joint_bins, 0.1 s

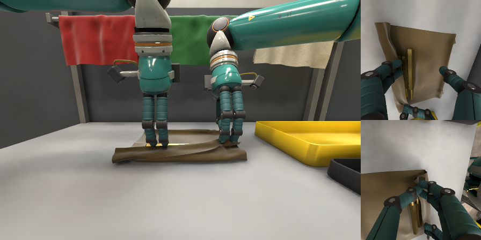R joints 104 50 -71 92 -70 99 67, 447 -98 43, -36 0 -93, -93 0 36, 0, tips 0 -6 146, 12 3 147, -12 2 147. L joints 111 49 -76 118 -105 88 93, 474 42 56, 34 -1 -94, 94 -1 34, 76, tips 0 47 146, 12 -46 147, -12 -46 147. Torso joints 411. Base. Head 0 13. Camera 193 0 133, 98 0 -22, 0 -100 0

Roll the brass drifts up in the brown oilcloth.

128 127 128 126 129 129 126 1 128 128 128 128 128 128 128 128 128 128 128 128 127 128 128 127 153 128 128 128 128 128 128 128 128 128 128 128 128 128 128 128
